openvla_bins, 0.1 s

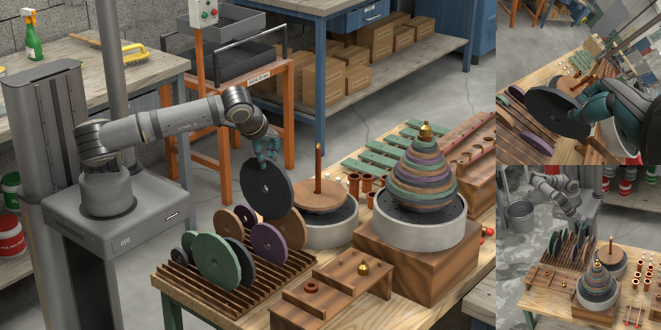R 43 -4 1770, 2 89 46, 67 -36 65, 5, tips 13 31 105, 17 48 105, 8 48 105. Base. Camera 1089, -4 -88 -47

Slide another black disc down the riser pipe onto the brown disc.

131 124 131 115 113 131 0 128 128 128 128 128 128 128 128 128 128 128 128
